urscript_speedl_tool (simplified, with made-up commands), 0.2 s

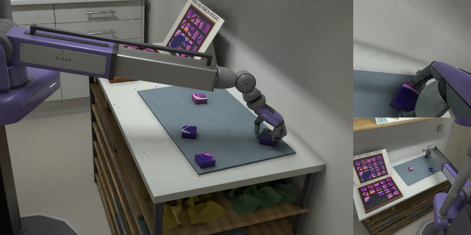R 364 796 1271, 0 100 0, 97 0 -25, 47, tips 15 14 122, 24 75 123, 6 76 123, -8 31 78, -18 32 70. Base. Camera 827, 3 50 87, 100 -5 0

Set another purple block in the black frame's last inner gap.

speedl(in_tool([0.000, 0.000, 0.000, 0.00, 0.00, 0.00]), a=5)
rq_move(172)
set_thumb([0.005, 0.057, -0.020])
set_index([0.000, -0.033, -0.005])
set_middle([0.000, -0.028, -0.010])
set_ring([0.000, 0.000, -0.005])
set_little([0.006, -0.005, -0.012])
set_base([0.000, 0.000, 0.00])
